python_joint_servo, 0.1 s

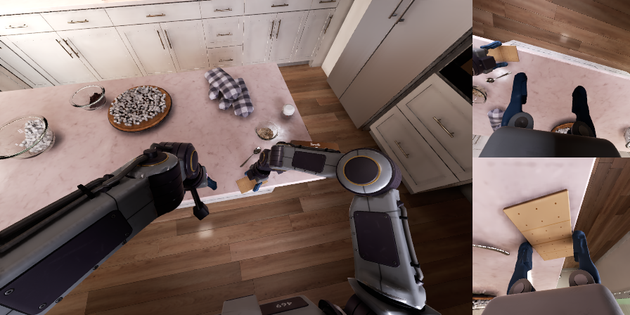R joints 110 16 35 87 24 -29 -116, 424 -113 14, -7 30 -95, -97 -25 -1, 64. L joints 155 1 38 105 27 -53 13, 361 74 236, 0 0 -100, 0 100 0, 72. Torso joints 557. Base. Camera 222 -11 666, 44 -8 -89, -17 -99 0
right.servo_j([1.913, 0.280, 0.609, 1.526, 0.415, -0.513, -2.022])
right.gripper.move(0.064)
left.servo_j([2.709, 0.024, 0.661, 1.826, 0.473, -0.923, 0.221])
left.gripper.move(0.072)
torso.move(0.557)
base.move(0.000, 0.000, 0.000)

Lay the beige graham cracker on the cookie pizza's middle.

right.servo_j([1.912, 0.280, 0.608, 1.528, 0.416, -0.514, -2.021])
right.gripper.move(0.059)
left.servo_j([2.709, 0.024, 0.661, 1.827, 0.473, -0.923, 0.221])
